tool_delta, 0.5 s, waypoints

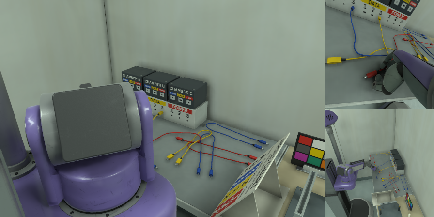R -217 664 908, -20 96 19, 87 9 48, 6, tips 17 30 104, 18 66 105, 6 36 86, -9 31 76, -18 32 67. Base. Camera 1423, -1 46 89, 100 2 0

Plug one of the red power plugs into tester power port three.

R500496459500500500501t500500500i500500500m500500500r500500501l500500504 B500500500
